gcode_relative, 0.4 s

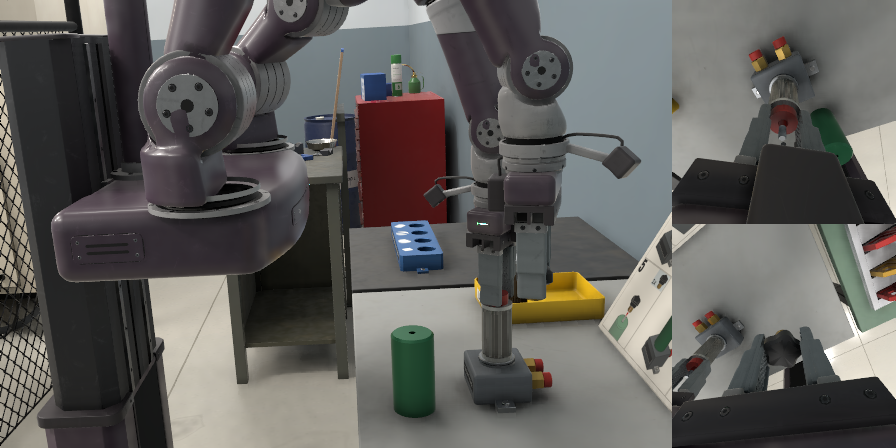R 406 -200 234, 1 0 -100, -34 -94 -1, 37. L 406 2 149, -1 0 -100, -57 -82 0, 31. Base. Camera 216 -948 496, -3 97 -24, 100 1 -6

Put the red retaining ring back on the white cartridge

T1 G91 G1 X0.0 Y0.0 Z0.0 A0.0 B0.0 C0.0 S26.5
T2 G91 G1 X0.0 Y0.0 Z0.0 A0.0 B0.0 C0.0 S53.0
